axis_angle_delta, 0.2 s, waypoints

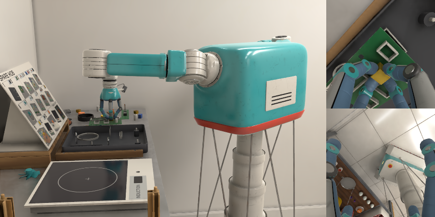R 391 -302 927, -1 1 -100, -93 37 1, 126, tips 0 -73 123, 72 0 123, 0 72 123, -72 0 123. L 471 334 900, 0 0 -100, -54 -84 0, 12, tips 0 13 123, 14 0 123, 0 -13 123, -14 0 123. Base. Camera -800 1120 1296, 74 -63 -24, -65 -76 0

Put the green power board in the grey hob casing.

right position: 0.0 0.0 0.0
left position: -2.8 4.7 0.1; rotation: 0.05 0.14 -0.99 0.9; gripper: 0.0; thumb: 0.0 -1.3 -0.7; index: -1.9 0.0 -1.1; middle: 0.0 1.8 -1.1; ring: 1.9 0.0 -1.1
base: 0.0 0.0 0.0
